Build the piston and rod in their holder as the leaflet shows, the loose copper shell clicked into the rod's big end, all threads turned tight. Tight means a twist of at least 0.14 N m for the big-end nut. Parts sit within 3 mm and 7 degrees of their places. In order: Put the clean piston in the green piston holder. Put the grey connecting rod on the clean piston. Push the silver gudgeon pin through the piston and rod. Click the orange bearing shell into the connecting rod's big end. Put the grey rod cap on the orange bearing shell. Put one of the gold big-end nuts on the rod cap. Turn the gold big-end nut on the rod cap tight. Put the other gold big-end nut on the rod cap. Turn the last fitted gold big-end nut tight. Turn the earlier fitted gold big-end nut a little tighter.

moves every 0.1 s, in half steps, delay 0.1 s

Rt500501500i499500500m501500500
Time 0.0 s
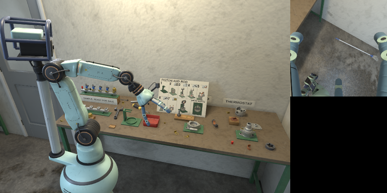C529 R516643467565573479470498404142t500418647i571541647m429541647e388586483

R503508510502498513500t500512500i490494500m510494500
R507520528506496532500
R516538550510484550500t500510499i491495499m509495499
R522556571516466563500t500507499i491495499m509495499
R521570586513448549500t500506500i491495500m509495500
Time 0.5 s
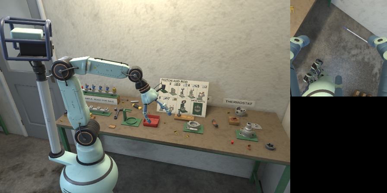C529 R517650475543589488480496402121t500431647i559534647m441534647e399584482

R518576593504432518500t500505500i496497500m504497500
R513580596499426491500t500506500i496498500m504498500
R513582596497426473500t500500501i493496500m507496500
R514578592497436465500t500514501i475486498m525486498
R516574588500452464500t500502500i501500500m499500500
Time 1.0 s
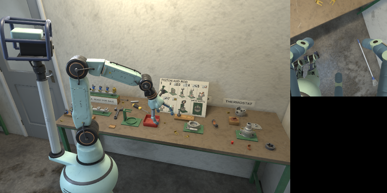C529 R522672501540591511541493409100t500438647i549528647m451528647e416583483

R512560570502468469500i507504500m493504500
R505542546502482477500
R502522524500492487500
R500508511
hold
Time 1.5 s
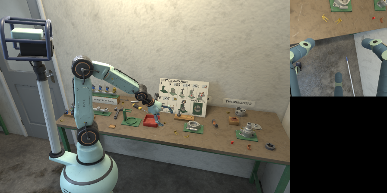C529 R525683516554582520557483420101t500441647i551529647m449529647e421583484

hold
hold
hold
B501498500
B502495500
B503493501
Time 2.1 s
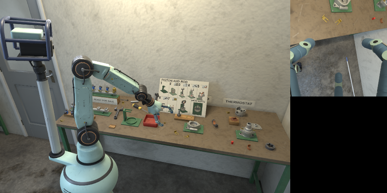C529 R525683516554582521557483420102t500441647i551529647m449529647e421583484

B503491501
B504489501
B505486501
B506484501
B507483501
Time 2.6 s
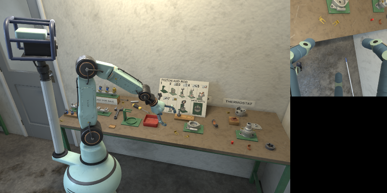C529 R531683516554582521557483420102t500441647i551529647m449529647e427583484

B508481501
B508478502
B509477502
B510475502
B510473502
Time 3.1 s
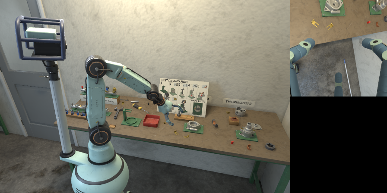C529 R543683517554582521558483420102t500441647i551529647m449529647e439583484

B511471502
B511470502
B512469502
B513468503
B513466503
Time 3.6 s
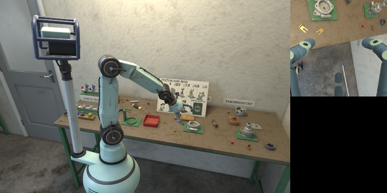C529 R559683518553582522558483420102t500441647i551529647m449529647e456583485

B513465503
B514463503
B514463503
B514463502
B515462502
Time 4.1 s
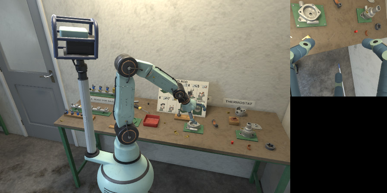C529 R580683520553582522559483421102t500441647i551529647m449529647e477583485

B515461503
B515460504
B515460503
B516460503
B516461503
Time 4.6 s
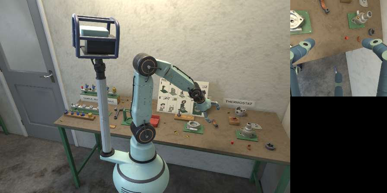C529 R603683522553582523560483422102t500441647i551529647m449529647e500583486

B515460503
B515460503
B515461503
B515462503
B515462503
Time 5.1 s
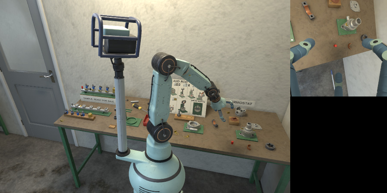C529 R626683525553582523561483423102t500441647i551529647m449529647e523583488

B515462503
B514463503
B513464503
B513466502
B513467502
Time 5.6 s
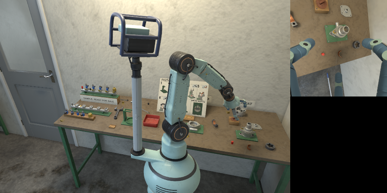C529 R648683527552582524562483423102t500441647i551529647m449529647e545583489

B512468502
B512469503
B512470503
B511472502
B510474502
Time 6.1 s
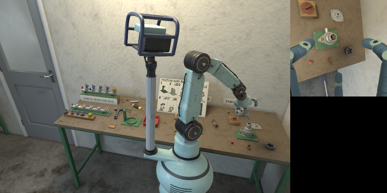C529 R666683530552582524563483424102t500441647i551529647m449529647e564583491

B509476502
B508478501
B508480501
B507481502
B506483502
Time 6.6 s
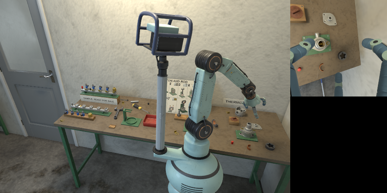C529 R679683531552582525563483424102t500441647i551529647m449529647e578583492

B506485501
B505488501
B504490501
B503492500
B502494500
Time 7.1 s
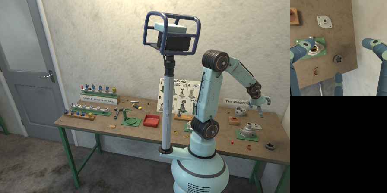C529 R687683533552582525563483425102t500441647i551529647m449529647e586583493

B501496500
hold
hold
hold
R503510522492484497500
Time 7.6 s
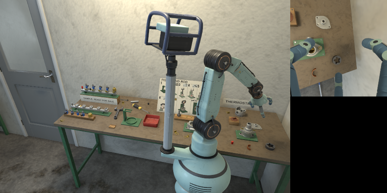C529 R689683533552582525563483425102t500441647i551529647m449529647e588583493

R506524549485466495500
R510536575475450491500
R511544595470436489500
R512550606469430487500
R510552610469428485500
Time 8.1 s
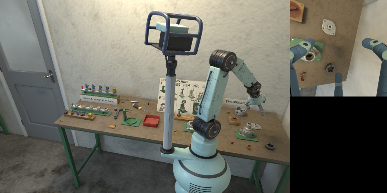C529 R691691548547584528584468456102t500441647i551529647m449529647e599585499

R510552611472428484500
R512550612474430484500
R512550612474430489500
R512550612473432497500
R513550613473432510500
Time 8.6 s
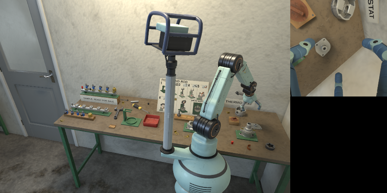C529 R694705578537587532585454526102t500441647i551529647m449529647e616596516

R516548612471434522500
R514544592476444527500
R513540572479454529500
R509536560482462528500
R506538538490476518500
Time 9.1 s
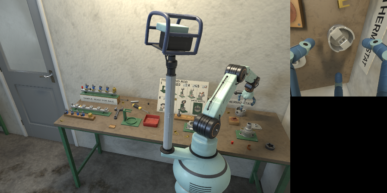C529 R697719604503598521561482577102t500441647i551529647m449529647e636622537

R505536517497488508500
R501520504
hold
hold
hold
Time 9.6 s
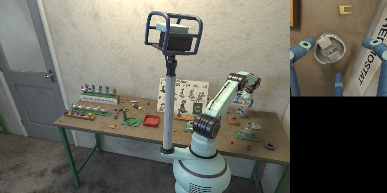C529 R697726609492598515552491585102t500441647i551529647m449529647e642637543

hold
hold
R505486485
R509476467
R513484450499502502500
